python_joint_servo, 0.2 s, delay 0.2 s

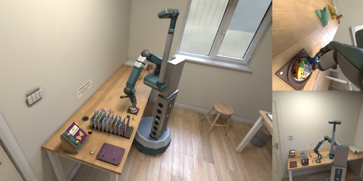R joints -88 53 98 64 143, 66 395 53, -36 -5 -93, 45 -89 -12, 9, tips 15 33 124, 21 59 125, 4 57 125. Torso joints 701. Base. Camera -641 1326 967, 51 -67 -53, -76 -65 9
arm.servo_j([-1.535, 0.927, 1.705, 1.122, 2.501])
arm.gripper.move(0.009)
arm.move_thumb(0.015, 0.033, 0.124)
arm.move_index(0.021, 0.059, 0.125)
arm.move_middle(0.004, 0.057, 0.125)
torso.move(0.701)
base.move(0.000, 0.000, 0.000)

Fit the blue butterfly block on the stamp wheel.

arm.servo_j([-1.539, 0.944, 1.696, 1.115, 2.504])
arm.gripper.move(0.000)
arm.move_thumb(0.016, 0.043, 0.122)
arm.move_index(0.021, 0.052, 0.122)
arm.move_middle(0.004, 0.054, 0.124)
